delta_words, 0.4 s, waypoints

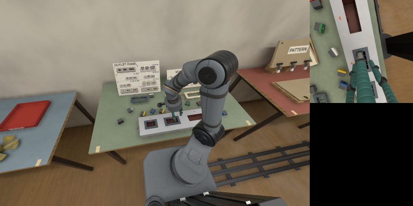R 154 642 398, 26 97 5, 63 -13 -77, 53. Base. Camera 760, 0 78 63, 100 0 0

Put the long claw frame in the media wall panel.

R left 38 down 1 away 31 tipaway 0 B500500500
